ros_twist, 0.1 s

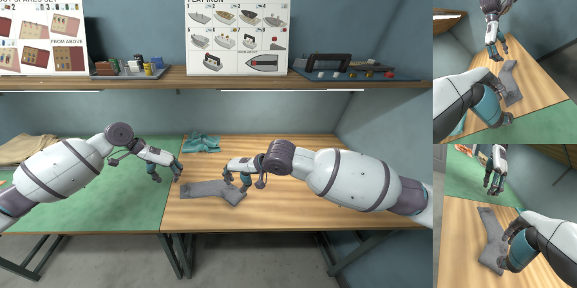R 654 -79 869, 5 3 -100, 67 74 6, 42, tips 21 27 153, 30 89 154, 6 90 154. L 680 207 879, 1 -3 -100, -15 99 -3, 44, tips 21 -26 153, 30 -91 155, 6 -90 155. Base. Head 0 37. Camera 224 0 1403, 80 0 -60, 0 -100 0

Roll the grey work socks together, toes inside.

right_twist: {linear: {x: -0.033, y: -0.039, z: -0.034}, angular: {x: 0.34, y: -0.30, z: -0.11}}
right_gripper: {position: 0.042}
right_thumb: {thumb_x: 0.000, thumb_y: 0.000, thumb_z: 0.000}
right_index: {index_x: 0.000, index_y: 0.000, index_z: 0.000}
right_middle: {middle_x: 0.000, middle_y: 0.000, middle_z: 0.000}
left_twist: {linear: {x: 0.000, y: 0.000, z: 0.000}, angular: {x: 0.00, y: 0.00, z: 0.00}}
left_gripper: {position: 0.045}
left_thumb: {thumb_x: 0.000, thumb_y: 0.000, thumb_z: 0.000}
left_index: {index_x: 0.000, index_y: 0.000, index_z: 0.000}
left_middle: {middle_x: 0.000, middle_y: 0.000, middle_z: 0.000}
cmd_vel: {linear: {x: 0.000, y: 0.000}, angular: {z: 0.00}}
head: {pan: 0.00, tilt: 0.00}
